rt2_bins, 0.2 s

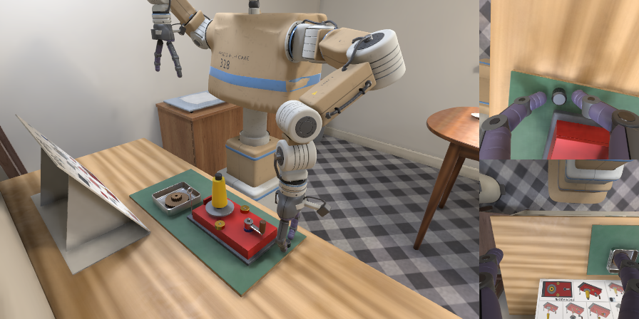R 288 -153 339, 0 0 -100, 0 100 0, 126, tips 0 -74 146, 0 74 147. L 363 466 26, 0 1 -100, 96 29 0, 29, tips 0 23 146, 0 -22 146. Base. Camera 801 765 522, -60 -65 -47, -73 68 0

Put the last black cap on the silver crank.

0 128 128 128 128 128 128 0 128 128 128 128 128 128 129 128 129 128 128 128 197 128 128 128 128 128 128 128 128 128
